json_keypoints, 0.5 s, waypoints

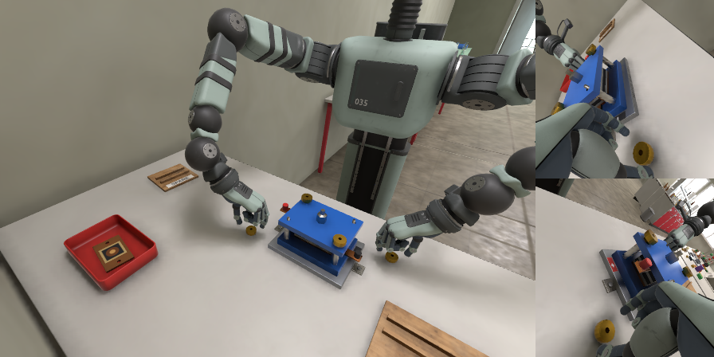R 485 -150 816, 0 0 -100, -34 94 0, 28, tips 12 11 104, 13 67 105, 5 37 62, -8 34 55. L 375 155 813, -1 0 -100, -34 94 1, 28, tips 13 -11 105, 13 -68 105, 5 -37 62, -8 -34 55. Base. Camera 853 128 1239, -71 -45 -54, -55 84 2
{"right": {"points": [485.4, -149.1, 936.5, 493.4, -172.2, 816.6, 477.0, -127.1, 816.4], "thumb": [12.0, 11.4, 104.4], "index": [12.8, 67.4, 105.0], "middle": [5.0, 36.7, 62.1], "ring": [-8.4, 33.6, 55.2]}, "left": {"points": [376.5, 154.1, 933.2, 367.1, 177.3, 813.4, 383.7, 131.9, 813.1], "thumb": [12.7, -11.3, 104.6], "index": [12.9, -67.8, 105.5], "middle": [5.4, -36.7, 62.1], "ring": [-8.3, -33.8, 55.4]}, "base": [0.0, 0.0, 0.000]}

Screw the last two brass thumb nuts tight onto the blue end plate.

{"right": {"points": [485.0, -150.4, 920.7, 491.4, -168.9, 800.8, 478.3, -133.1, 800.6], "thumb": [12.7, 18.5, 104.4], "index": [12.8, 60.4, 105.1], "middle": [4.8, 36.7, 61.9], "ring": [-8.4, 33.7, 54.5]}, "left": {"points": [375.8, 154.9, 917.2, 368.0, 173.5, 797.4, 381.2, 137.6, 797.0], "thumb": [12.7, -18.4, 104.6], "index": [12.9, -60.3, 105.5], "middle": [5.4, -36.8, 62.0], "ring": [-8.3, -33.8, 55.5]}}
